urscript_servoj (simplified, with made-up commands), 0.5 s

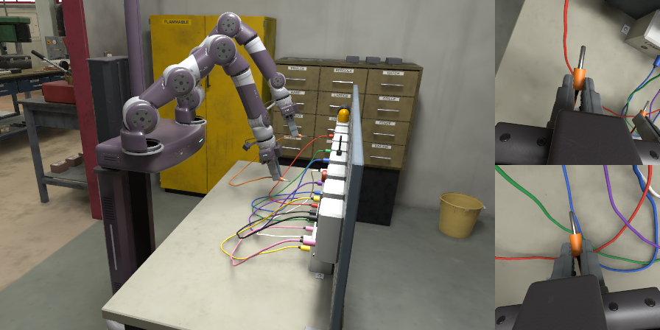R joints -35 50 -7 113 -44 8 81, 457 62 93, 31 10 -94, -4 -99 -12, 13. L joints 12 19 10 116 12 13 -7, 484 267 207, 38 3 -92, 26 -96 8, 13. Torso joints 718. Base. Camera 670 -1161 591, -24 91 -35, 96 27 2
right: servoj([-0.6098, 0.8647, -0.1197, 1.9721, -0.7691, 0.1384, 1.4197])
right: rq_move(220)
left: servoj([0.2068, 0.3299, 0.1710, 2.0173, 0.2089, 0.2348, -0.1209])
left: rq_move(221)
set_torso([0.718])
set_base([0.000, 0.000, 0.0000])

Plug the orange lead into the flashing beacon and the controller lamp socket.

right: servoj([-0.4527, 1.0195, -0.1934, 1.7797, 0.7822, 0.1436, -0.2454])
right: rq_move(255)
left: servoj([0.2210, 0.5099, 0.1532, 1.7393, 0.3561, 0.3580, -0.4082])
left: rq_move(255)
set_base([0.000, 0.000, 0.0003])
